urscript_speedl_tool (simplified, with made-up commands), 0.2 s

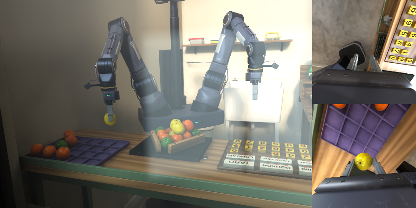R -215 296 1215, -1 100 0, -21 0 98, 51. L 463 261 1348, 0 100 0, -30 0 -95, 36. Base. Camera 443, -1 20 98, 100 5 0

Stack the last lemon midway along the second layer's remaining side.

right: speedl(in_tool([-0.270, -0.059, -0.035, -0.02, -0.02, 0.07]), a=5)
right: rq_move(146)
left: speedl(in_tool([0.001, -0.001, 0.000, 0.00, 0.00, 0.00]), a=5)
left: rq_move(171)
set_base([0.000, 0.000, 0.00])
